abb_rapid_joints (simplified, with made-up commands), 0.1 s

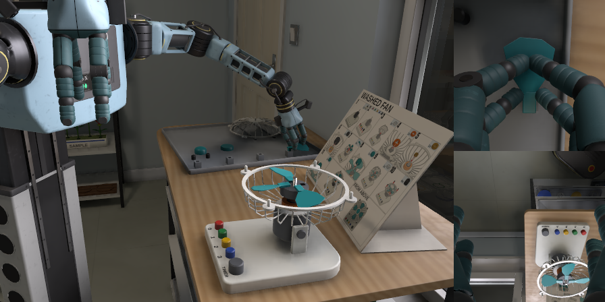R joints -15 111 45 121 -57 103 101, 342 -290 371, 0 0 -100, -57 82 0, 112, tips 19 -66 131, 19 66 131, -19 66 131, -19 -66 131. L joints 86 83 -113 84 -106 49 -40, 467 584 50, 28 24 -93, 63 -77 -1, 0, tips 18 6 131, 19 -7 130, -19 -13 131, -19 14 131. Torso joints 734. Base. Camera 673 -687 483, -32 88 -34, 94 34 1
T_ROB_R: MoveAbsJ [-14.8,110.9,45.3,121.1,-56.7,102.6,101.0], v10, fine, tool0;
T_ROB_R: g_MoveTo 111.7;
T_ROB_R: Set_thumb [18.6,-65.9,131.1];
T_ROB_R: Set_index [18.6,65.7,131.2];
T_ROB_R: Set_middle [-18.6,65.7,131.2];
T_ROB_R: Set_ring [-18.6,-65.7,131.2];
T_ROB_L: MoveAbsJ [86.4,82.8,-112.5,83.7,-106.1,48.9,-39.8], v10, fine, tool0;
T_ROB_L: g_MoveTo 0.0;
T_ROB_L: Set_thumb [18.5,6.2,130.6];
T_ROB_L: Set_index [18.6,-7.1,130.4];
T_ROB_L: Set_middle [-18.6,-13.3,130.7];
T_ROB_L: Set_ring [-18.6,13.7,130.7];
Set_torso [734.3];
Set_base [0.0,0.0,0.0];

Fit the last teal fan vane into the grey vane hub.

T_ROB_L: MoveAbsJ [88.0,84.1,-111.1,85.4,-106.3,51.9,-40.4], v80, fine, tool0;
T_ROB_L: g_MoveTo 0.5;
T_ROB_L: Set_thumb [18.5,3.6,130.1];
T_ROB_L: Set_index [18.6,-3.7,128.5];
T_ROB_L: Set_middle [-18.6,-9.0,129.3];
T_ROB_L: Set_ring [-18.6,9.5,129.3];
